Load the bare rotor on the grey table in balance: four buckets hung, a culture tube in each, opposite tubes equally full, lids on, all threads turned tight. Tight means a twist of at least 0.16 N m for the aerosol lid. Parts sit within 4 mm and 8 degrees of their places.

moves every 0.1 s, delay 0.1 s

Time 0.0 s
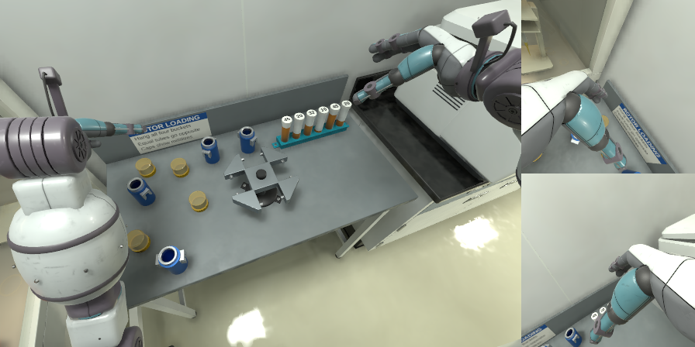C556 R555571359434564539541487590119t521486652i530630654m506630655e653601247 L413605346528565570595469491119t521513652i530370654m506370654e425653237

hold
R500495500e506487499 L500495500e519499505
R500485500501500500500e514465496 L500484501501500500500e548493512
R501474499502500500500e518449494 L501474501e568481516
R501472499e515447494 L501471500501500501500e571472516
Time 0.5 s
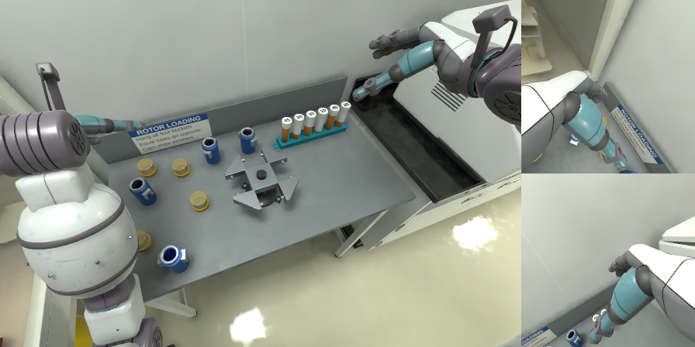C556 R555570361434564540541486590119t521486652i530630654m506630655e656598249 L413603348528564571595469490119t521513652i530370654m506370654e434655242

R501475499e511452495 L501475500e569467513
R500483500e508459493 L500485499499499500500e565466507
R499494501498500500500e505468493 L500496499498499500500e561468502
R500505501e504482495 L500506499e548480501
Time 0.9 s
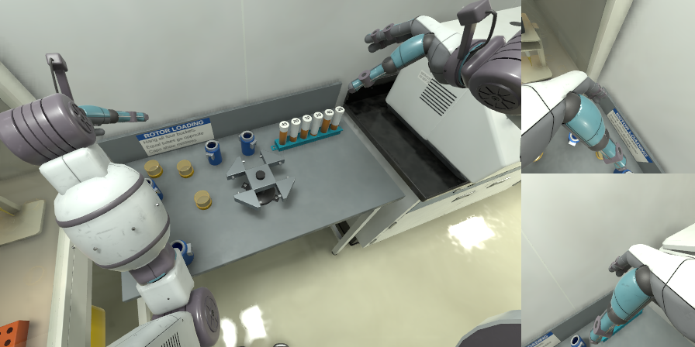C556 R554572369434563540541485590119t521486652i530630654m506630655e660589254 L412604356529564571595469490119t521514652i530370654m506370654e462653256

Re503494498 Le526493501
hold
hold
L499500500499500500500
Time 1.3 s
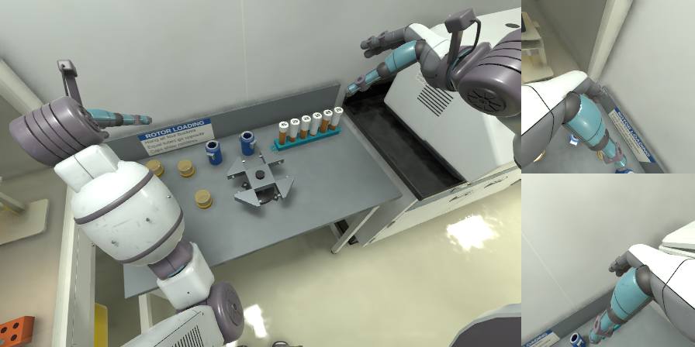C556 R554575370434564539541487590119t521486652i530630654m506630655e661586254 L412608357528565571595469491119t521514652i530370654m506370654e474649258

B499499500
B497496502
B493491506
B489485509
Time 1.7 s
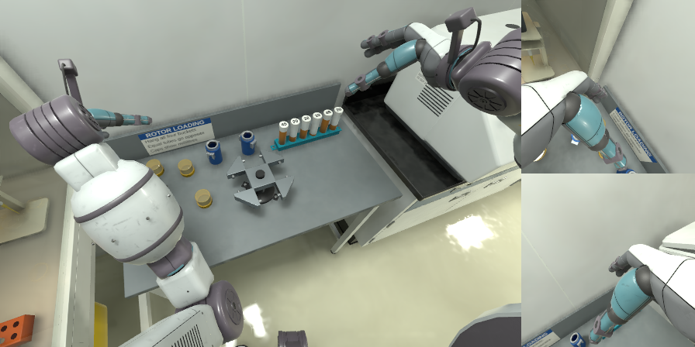C556 R554575370434564539541487590119t521486652i530630654m506630655e662586254 L413608357528566570595469491119t521514652i530370654m506370654e474649258

B485479512
B481475514
L502498499 B478471517
B476467519
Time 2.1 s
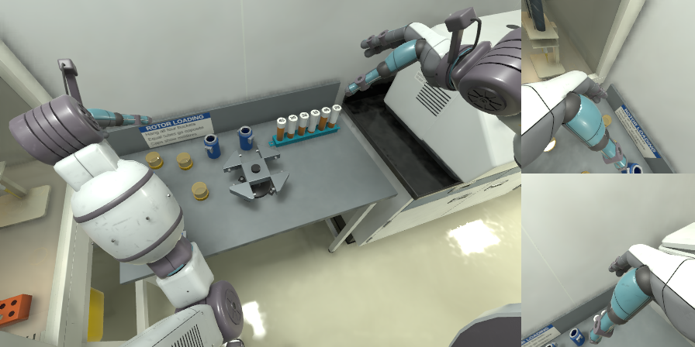C556 R554575370434564539541487590119t521486652i530630654m506630655e660586254 L412608357528566570595469491119t521514652i530370654m506370654e473649259

B474465520
B473463521
B473462522
B473462522
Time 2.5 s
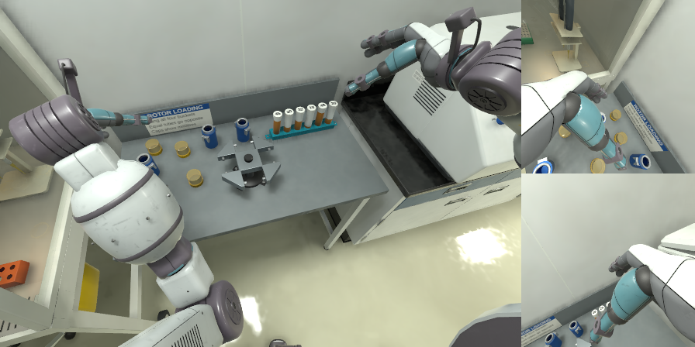C556 R554575370434564539541487590119t521486652i530630654m506630655e660586254 L412608357528566570595469491119t521514652i530370654m506370654e472649260

B473464521
B474466520
B477468519
B479471516
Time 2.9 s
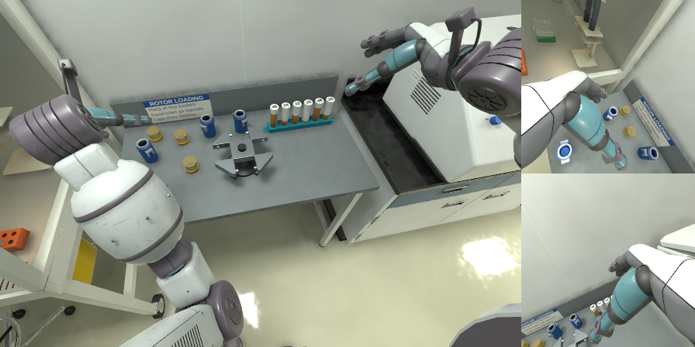C556 R554575370434564539541487590119t521486652i530630654m506630655e660586255 L412608357528566570595469491119t521514652i530370654m506370654e472649260

B482476514
B486481511
B490486508
B493491505
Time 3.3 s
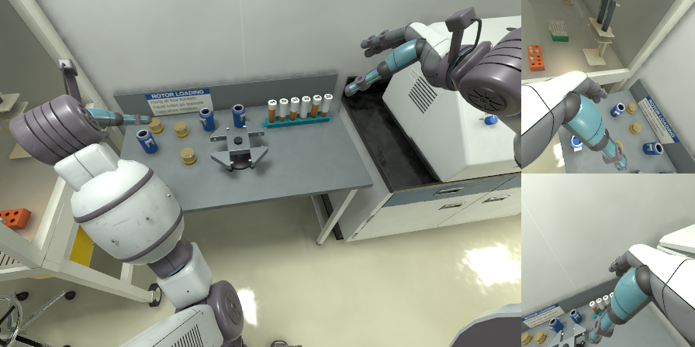C556 R554575370434564539541487590119t521486652i530630654m506630655e660586255 L412608357528566570595469491119t521514652i530370654m506370654e473649259

hold
hold
hold
hold
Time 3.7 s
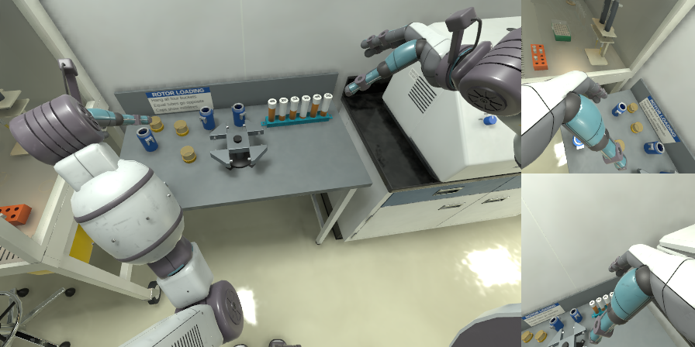C556 R554575370434564539541487590119t521486652i530630654m506630655e661586254 L412608357528566570595469491119t521514652i530370654m506370654e474649258

hold
hold
hold
Li498500500m500510500
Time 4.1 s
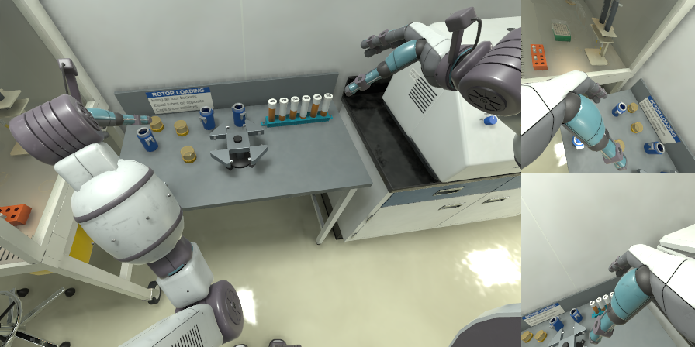C556 R554575370434564539541487590119t521486652i530630654m506630655e661586254 L412608357528566570595469491119t521514652i530370654m506370654e474649258

Li496500500m500537493
Li493500499m501564468
Li494500499m502559450
Lm503533450
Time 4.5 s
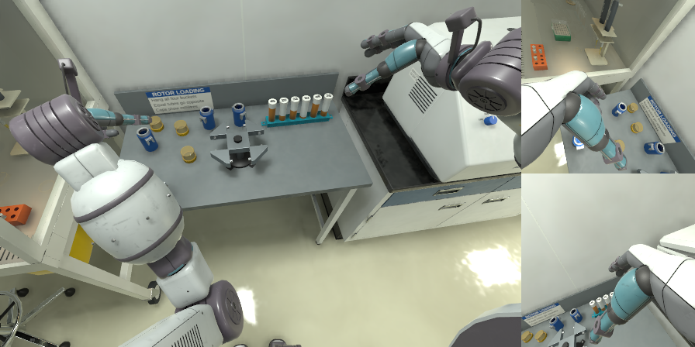C556 R554575370434564539541487590119t521486652i530630654m506630655e661586254 L412608357528566570595469491095t521514652i524371653m506426634e474649258

hold
hold
Lm500501497
hold
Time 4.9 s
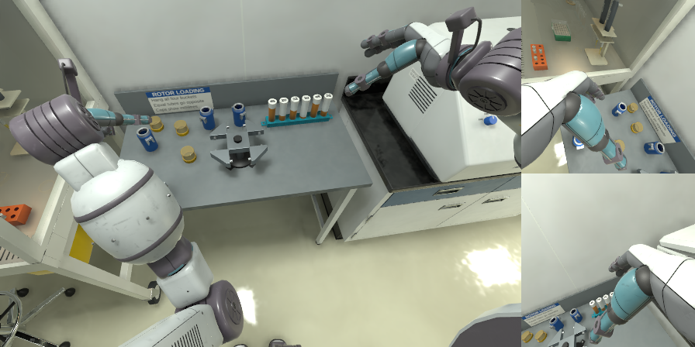C556 R554575370434564539541487590119t521486652i530630654m506630655e661586254 L412608357528566570595469491085t521514652i522371653m508446594e474649258

Ri499500500m500492500 Lm500500499
Ri496500500m500468494
Ri493500499m501439471
Ri493500499m502438446
Rm502463453
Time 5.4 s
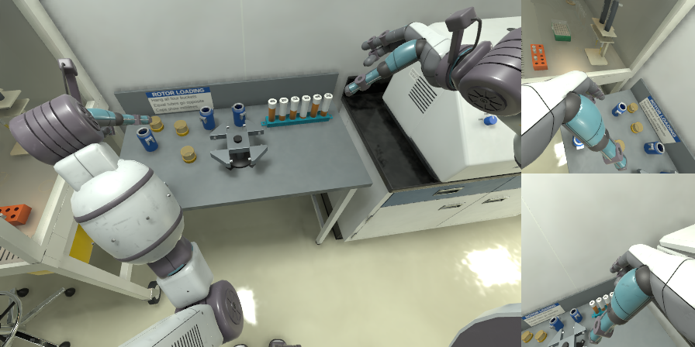C556 R554575370434564539541487590097t521486652i524629653m506578636e661586254 L412608357528566570595469491085t521514652i522371653m508445593e474649258

hold
Rm501497491
Rm501499493
hold
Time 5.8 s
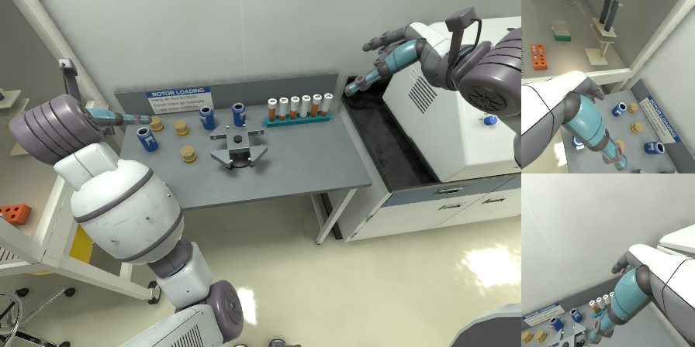C556 R554575370434564539541487590085t521486652i521629653m508555597e661586254 L412608357528566570595469491085t521514652i522371653m508445593e474649258

hold
hold
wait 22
R498500504495498508500t500501500i500493502 L500502500499504502500t500499500i499507502e481506494
R495500507490497518500t500504501i500489502 L500504501498508504500t500496501i499512502e462511488
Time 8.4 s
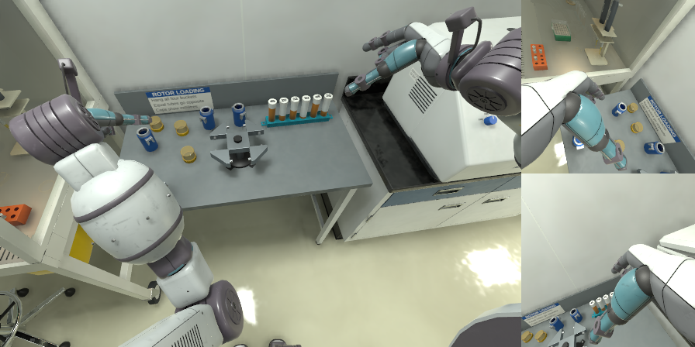C556 R554575370434564539541487590085t521486652i521629653m509554593e661586254 L412608357528566570595469491085t521514652i522371653m508445593e474649258

R492500511487496527500t500507501i500487501 L499507501497511506500t500493501i500514501e450513483
R491500513486495532500t500509501i500488500 L499508501497513508500t500491501i500512500e445511481
R493498513486495537500t500510501i500490500 L500509500496515509500t500490500i500510500e436509478
R495494512487495540500t500511500i500490500 L500509500496517509500t500489500i500510500e428505476
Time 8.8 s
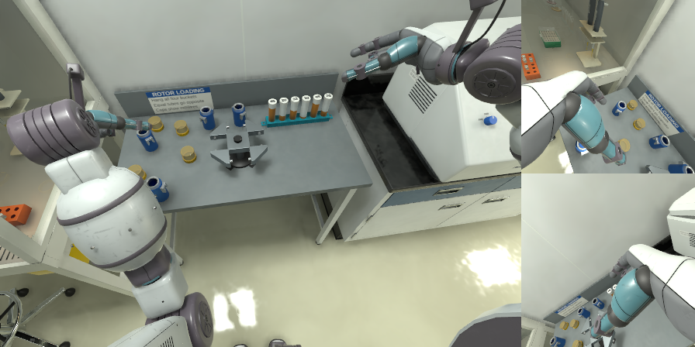C556 R550574374413543525535517592070t522494653i522614654m509554593e659591255 L413610357531571563595477479070t522506653i521387654m508445593e455654251

R496491511489496541500t500511500i500490500e474545494 L499509500497517508500t500489500i500506500e424499474
R496488510491498542500t500511500i500495500 L499510500497517508500t500489500i500505500e427494474
R498484509494499543500t500510500i500496500 L499510500497517509500t500489500i500505500e443493479
R500481509496500543500t500501500i500497500 L499510500498517509500t500498500e461494483
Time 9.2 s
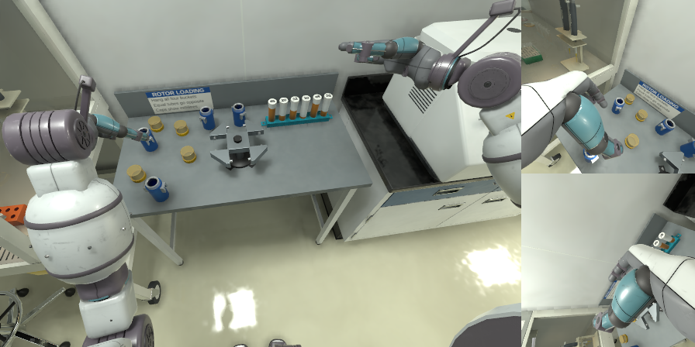C556 R548568378402489516510547588050t522507653i522602654m509554593e648609253 L413615357535579551590488458051t522493653i521396654m508445593e425654241

R503478509497500543500t500509500i501486499m500500498 L501511500498517509500t500489500i501514499m500500497
R504473508499501543500t500501500i500499500m499500500 L501510500498517509500t500498500i500501500m501500500
R506469508502502543500t500504499m500500501e435546505 L500510499498516510500i500499500m500500501
R509466509504504543500e438536510 L499511499499516510500t500501500i500494501
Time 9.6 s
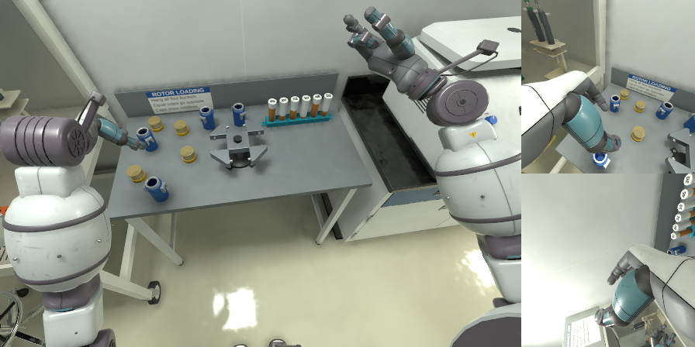C556 R550555382427435519479548585038t522515654i522593654m509554592e624633252 L413619356534586539578497437037t522483653i522406654m509445591e410651235

R516465511506505540500t500502500e432532517 L500511500499516509500i500497500
R522466512506506537500e421530523 L501512500498515509500
R532471514504508532500e424522524 L502512500499515510500
R539478514500510528500e442512520 L501512499499516510500
